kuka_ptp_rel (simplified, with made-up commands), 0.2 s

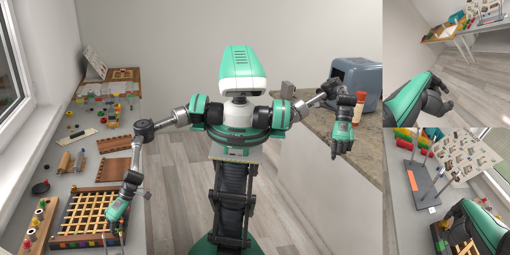R joints 81 53 -85 71 -125 60 -123, 638 -403 66, 1 0 -100, 88 -48 1, 12, tips 15 28 124, 15 64 126, 7 45 62, -10 42 56, -22 42 51. L joints 54 131 -31 124 126 -61 -1, 319 397 327, 0 0 -100, -99 16 0, 10, tips 15 -29 124, 15 -64 125, 7 -44 74, -10 -40 66, -22 -39 60. Torso joints 341. Base. Camera 1445 64 962, -88 -19 -44, -21 98 -1

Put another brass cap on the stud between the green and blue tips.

R: PTP_REL {A1 0.81, A2 0.44, A3 0.33, A4 0.76, A5 0.36, A6 1.09, A7 -0.37}
R: GRIP(15.0)
R: SET_thumb({thumb_x -0.1, thumb_y -3.2, thumb_z 0.2})
R: SET_index({index_x -0.1, index_y 2.0, index_z 0.1})
L: GRIP(9.8)
